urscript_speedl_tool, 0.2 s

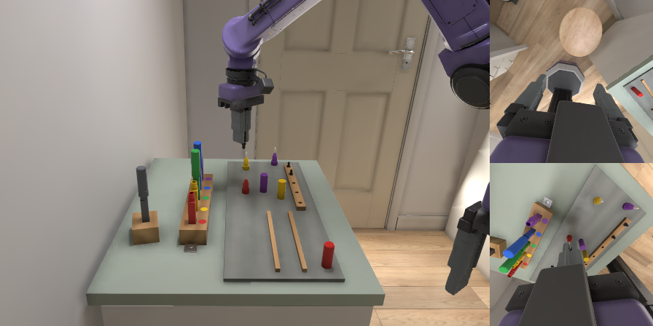R -1 284 801, 1 100 0, 72 -1 70, 4. L 257 256 260, 0 100 0, -58 0 82, 94. Camera 421, 1 40 92, 100 -3 0

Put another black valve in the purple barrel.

speedl(in_tool([0.148, -0.166, 0.019, -0.02, -0.01, -0.48]), a=5) # right
rq_move(255) # right
speedl(in_tool([0.000, 0.000, 0.000, 0.00, 0.00, 0.00]), a=5) # left
rq_move(0) # left
